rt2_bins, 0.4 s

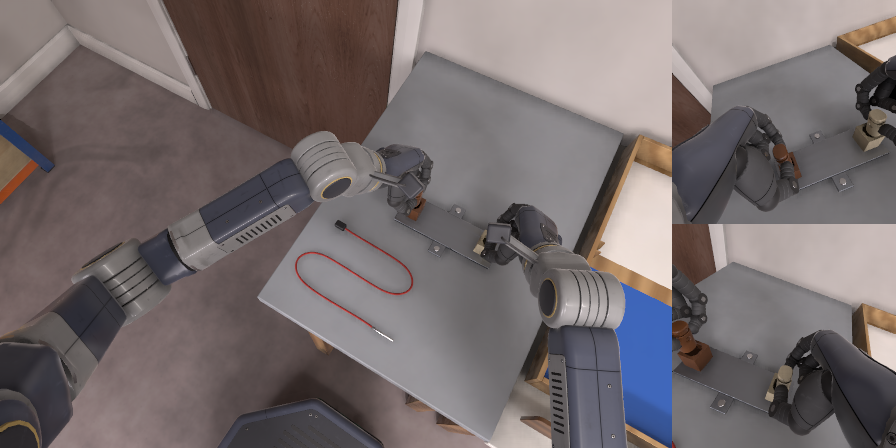R 608 -50 812, -2 40 -92, 100 4 0, 8, tips 18 31 106, 19 62 108, 6 45 62, -10 43 56, -22 42 51. L 602 83 825, 1 -41 -91, -100 -3 0, 8, tips 18 -31 107, 18 -61 109, 6 -45 63, -10 -43 56, -22 -42 51. Base. Camera 265 -7 1493, 31 25 -92, 55 -84 -4

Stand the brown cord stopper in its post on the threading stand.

0 128 128 128 128 128 128 255 128 128 128 128 128 128 128 128 128 128 128 128 128 128 128 130 126 117 126 123 130 255 128 128 128 128 128 128 128 128 128 128 128 128 128 128 128 128 128 128
